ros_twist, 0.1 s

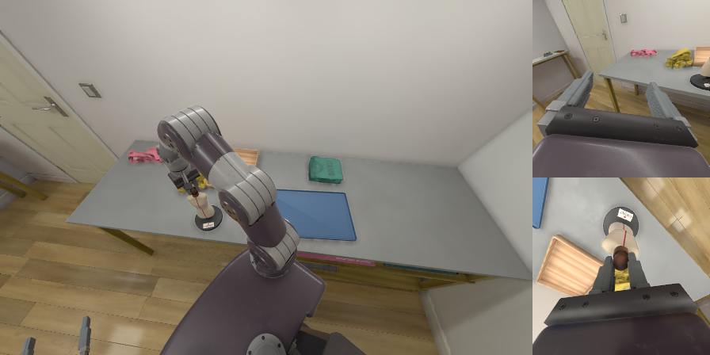R 490 -214 280, 2 -1 -100, 19 98 0, 26. L 412 301 267, 90 -43 -7, -43 -83 -35, 94. Base. Head -53 52. Camera -12 -60 904, 37 -49 -79, -80 -60 0

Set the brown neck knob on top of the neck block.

right_twist: {linear: {x: 0.000, y: -0.003, z: -0.001}, angular: {x: 0.04, y: 0.01, z: -2.09}}
right_gripper: {position: 0.023}
left_twist: {linear: {x: 0.000, y: 0.000, z: 0.000}, angular: {x: 0.00, y: 0.00, z: 0.00}}
left_gripper: {position: 0.094}
cmd_vel: {linear: {x: 0.000, y: 0.000}, angular: {z: 0.00}}
head: {pan: 0.00, tilt: 0.00}
